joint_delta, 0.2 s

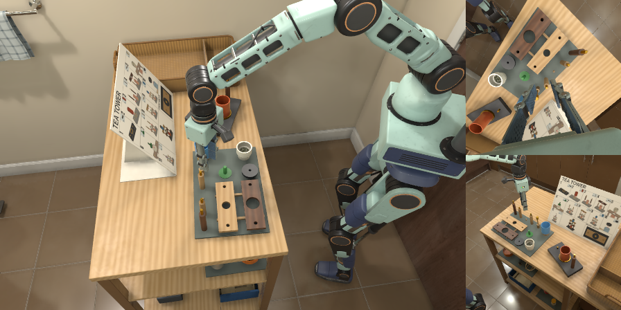R joints -31 51 -2 71 1 59 39, 564 306 184, 0 -1 -100, 17 98 -1, 37. Torso joints 441. Base. Camera 308 851 969, 19 -58 -79, -95 -31 0

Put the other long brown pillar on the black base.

R458532501440501527544500
